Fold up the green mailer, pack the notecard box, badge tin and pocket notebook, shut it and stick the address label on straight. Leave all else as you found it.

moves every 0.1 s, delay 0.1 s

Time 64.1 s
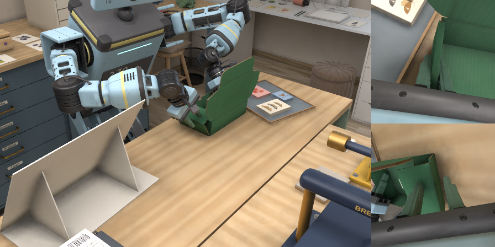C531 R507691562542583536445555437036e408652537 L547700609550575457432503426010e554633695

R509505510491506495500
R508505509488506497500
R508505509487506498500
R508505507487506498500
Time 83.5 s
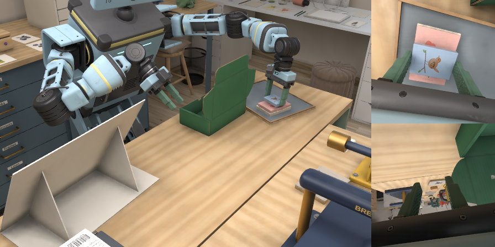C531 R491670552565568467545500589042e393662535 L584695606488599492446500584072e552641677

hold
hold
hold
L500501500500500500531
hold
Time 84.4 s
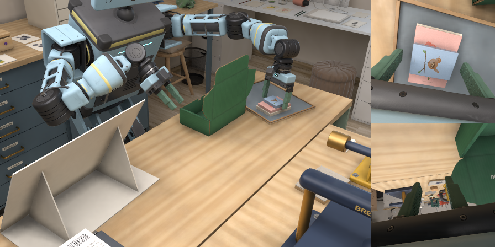C531 R491670552565568467545500589042e393662535 L584696606488599492446500584102e552642677

L500503500
L500509501
L500514501
L500515500
L500511500
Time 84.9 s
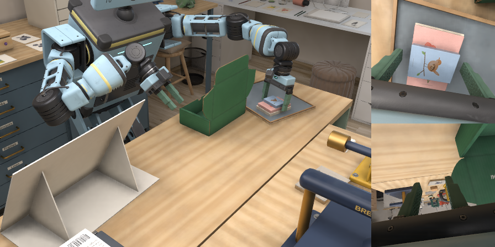C531 R491670552565568467545500589042e393662535 L584700607488599492445500584102e552644678

L500505500
hold
hold
L500500500500500500474
hold
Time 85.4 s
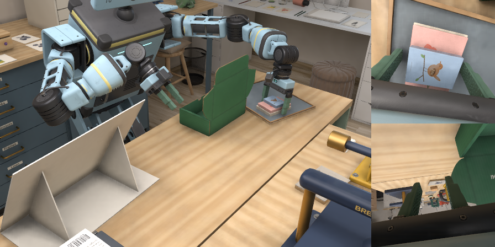C531 R491670552565568467545500589042e393662535 L584702607488599492446500584094e552645678

hold
hold
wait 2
L500492501500500500496
L500477502
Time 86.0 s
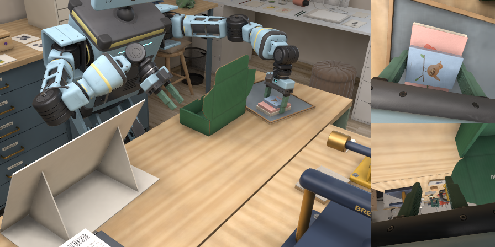C531 R491670552565568467545500589042e393662535 L584701607488599493446500584080e552645678

L500469509500493500500e502481511
L499475521500482500500
L499483531500474500500
L498487535500472500500
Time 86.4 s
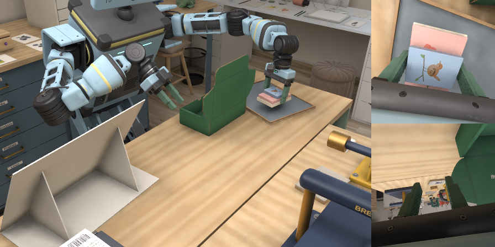C531 R491670551565568467545500589042e393662535 L583691613490599490432500573080e555638689

L494487532500472500500
L489488528501471500500e501490539
L481489524501471500500e499491536
L472490521500471500500e498492533
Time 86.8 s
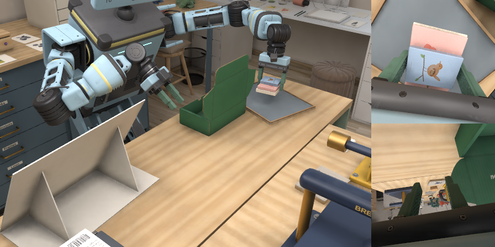C531 R491670552565568467545500589042e393662535 L580686626495599487408500538080e556634707

L464491518500472500500e497494530
L459490515500472500500e496492524
L457491512500471500500e496492517
L457491511500471501500e496492512
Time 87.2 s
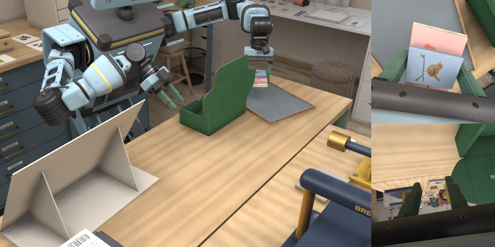C531 R491670552565568467545500589042e393662535 L562682634502599486400501492080e554631718

L458493507501472501500e496489505
L459494500501474500500
L460495489500477500500
L462496478500481500500
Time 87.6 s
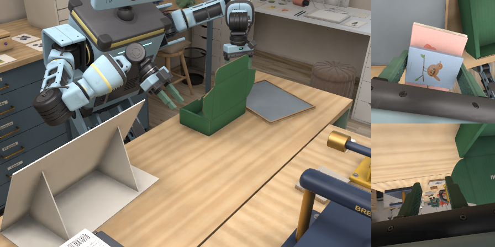C531 R491670552565568467545500589042e393662535 L546680635506599488409501459080e553626716

L463499471500483500500
L464500467500483500500e494482455
L464500466499483500500e490481454
L464499466499483500500e487483453
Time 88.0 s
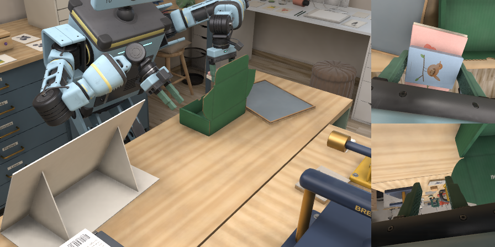C531 R491670551565568467545500589042e393662535 L529679620509599490425500434080e550619698

L467503465500487500500e486490452
L474508462500492500500e486496453
L484510469
L493505484499499500500
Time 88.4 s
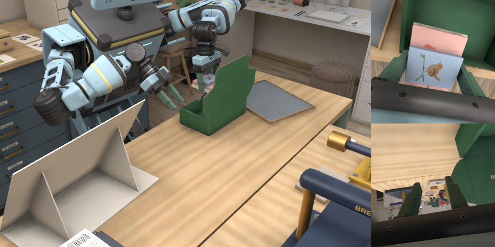C531 R491670551565568467545500589042e393661535 L518682607510599492434501425080e545617679

hold
L501498501
hold
hold
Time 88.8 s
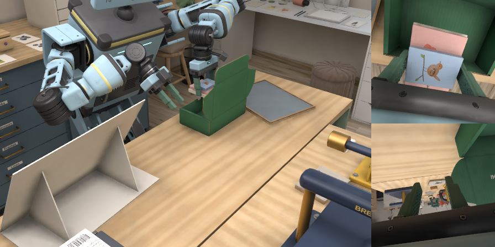C531 R491670552565568467545500589042e393662535 L517682605510599491435500424080e544617678

hold
R499499500
hold
hold
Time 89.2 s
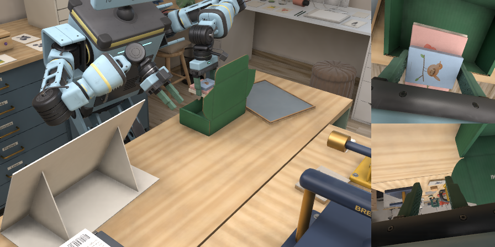C531 R491670552565568467545500589042e393661535 L517682605510599491434500424080e544617678

hold
L513501487
L526504476
R500500500 L527513475
L520521481e500512489
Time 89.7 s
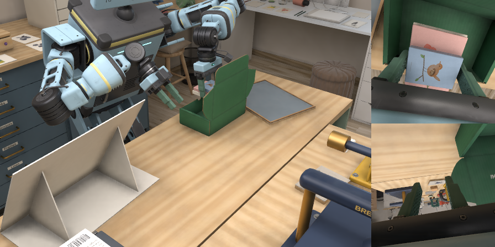C531 R491670551565568467545500589042e393661535 L525685597510599491434500424080e545621674

L511531490e501513491
L504538497e503516493
L500536501
L499528501
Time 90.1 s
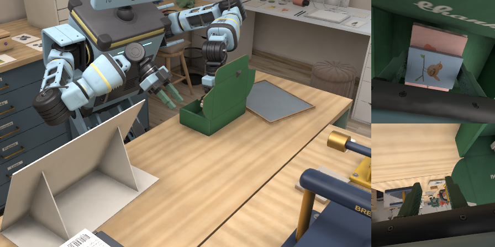C531 R491670552565568467545500589042e393661535 L528698595510599491435500424080e546627671

L499518500
L499510500
L499508501
L499510501
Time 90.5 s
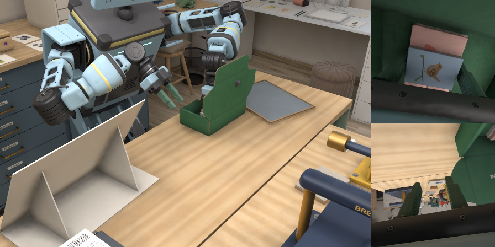C531 R491670552565568467545500589042e393661535 L528703594511599490435500424080e546630670

L499510501
hold
hold
R515500490499498499500 L500510501501500500518
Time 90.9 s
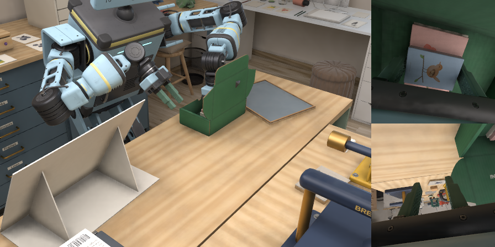C531 R491670552565568467545500589042e393661535 L528704594511599490435499424080e546630670

R529500481498496497500 L500511501
R535501478499495496500
R535501479499495496500e513502502
R534500486498495496500
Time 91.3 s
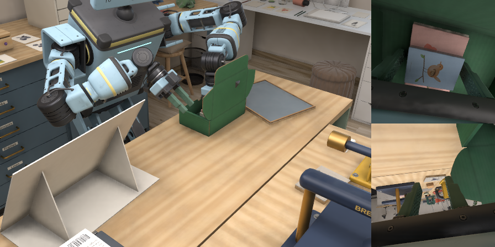C531 R504670544570565470539500592042e398663536 L528704594510599490434499424097e546630670

R531499495
R513500506499500498500
R495500514500503499500
R489500520500507499500
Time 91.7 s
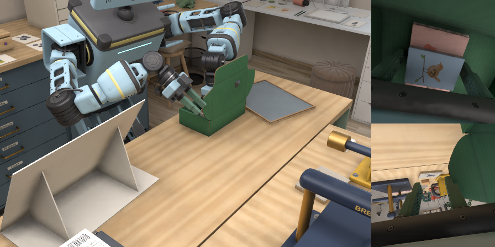C531 R509670545572562469539500592041e402663537 L528704594510599490434499424097e546630670

R492500521500510500500
R496500524500509500500
R500500524500508500500
R504502523
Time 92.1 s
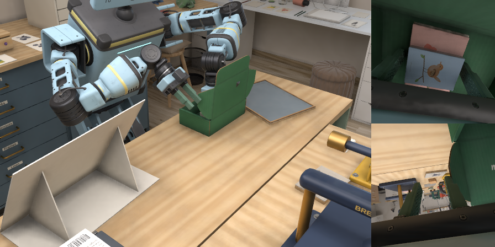C531 R506669554567561459552500585041e408663538 L528704594511599490435499424097e546630670

R508502521501498501500
R511502514500484501500
R512502507500471501500e480501494
R513502502501465501500e475501493
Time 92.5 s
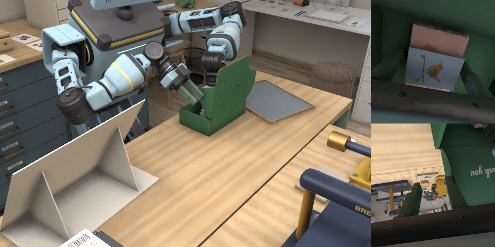C531 R510670560575563479526500596042e407664538 L528704594511599490435499424097e546630670

R515501502501463500500
R517501503500464499500e493499498
R517501503500465499500e503496500
R517501503500465500500e516499504
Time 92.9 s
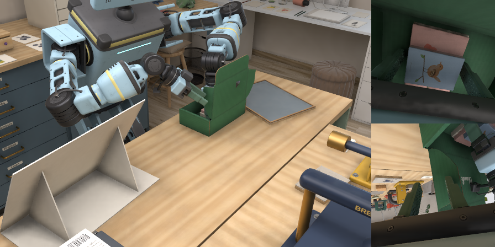C531 R516670561577562516480499598042e403663537 L528704594511599490435499424097e546630670

R517500504500465500500e528504509
R512501508497469497500
R506501511493475494500
R503502511491478493500
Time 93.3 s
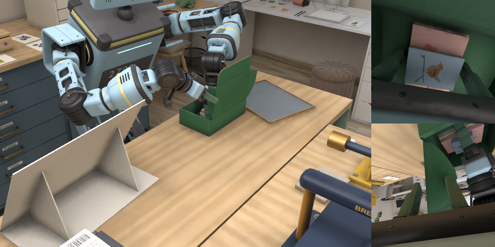C531 R520670564564561547437507577042e413665540 L528704594511599490435499424097e546630670

R503501511491479493500
R503502508494486496500
hold
hold
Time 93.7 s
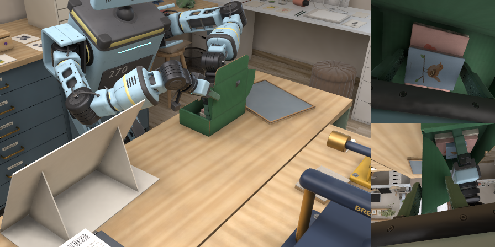C531 R521670567559561553426515565042e417665542 L528704594510599490435499424097e546630670

R501501500500500500500
hold
R501501500500500500460
R501501499500500500460
R501501499500500500460
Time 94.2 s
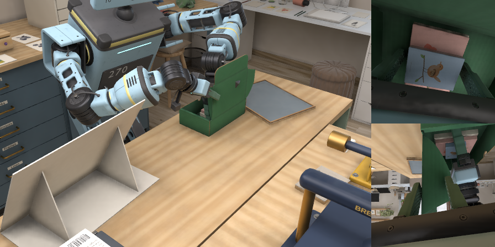C531 R520670567559561553425516565021e417665542 L528704594511599490435499424097e546630670

hold
hold
hold
hold
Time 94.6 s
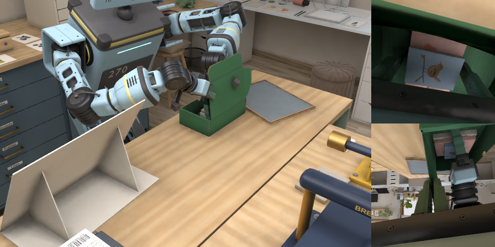C531 R520670567558561554425515564005e417665542 L528704594511599490435499424097e546630670

hold
L499490502
L498469504e497481507
L496454508
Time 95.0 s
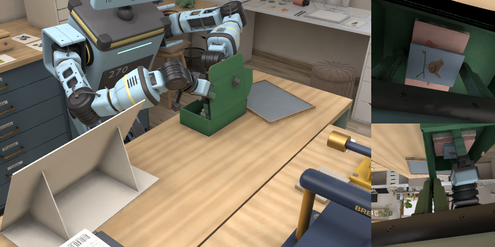C531 R521670566558561554425515565005e417665542 L528698595510599490435500424098e546627671

L494454516
R499502501498499499500 L495459525
R498502502497497498500 L498465531500501500500
R498502502496497497500 L507473534494505496500e507486545
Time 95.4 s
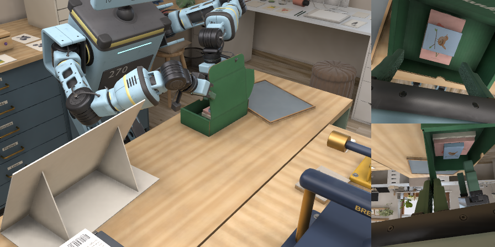C531 R520670567559561553424519563005e417665542 L526679607511599489433499425098e547618682

R498502502496497497500 L518480534488511491500
R498502502497497498500 L527486534483514488500
L532489533481516488500e514529575
L534490533481517487500
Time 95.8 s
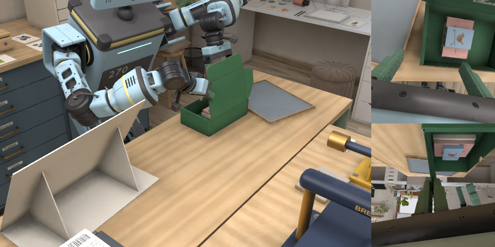C531 R520670567559560553424522560005e416666542 L536673619522591464421495439098e552622710

L534491533481517486500
L534490533480516486500
L532491531482515488500
L520495520489509492500
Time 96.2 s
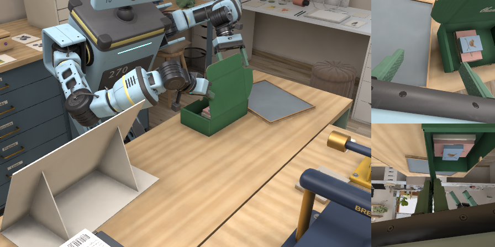C531 R520670567559560553423522560005e416666542 L550669634526571435408499461098e547640744

L507498507496503497500
R500501499
hold
hold
